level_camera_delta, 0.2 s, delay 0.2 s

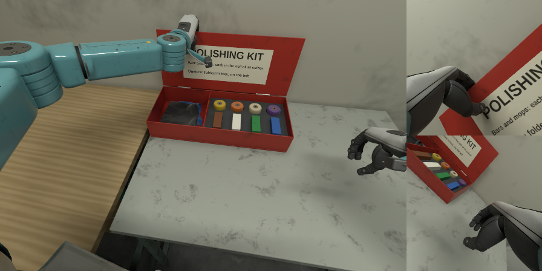R 375 404 268, 0 100 0, 10 0 100, 28, tips 15 25 124, 21 68 125, 4 68 125. L -30 281 663, 10 68 72, -10 73 -68, 33, tips 15 -23 124, 21 -71 125, 4 -70 125. Base. Head 20 49. Camera 1356, 0 75 66, 100 0 0

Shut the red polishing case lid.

R500500500500500500500t500500500i500500500m500500500 L498497488500500500492t500496500i500503500m500503500 B500500500
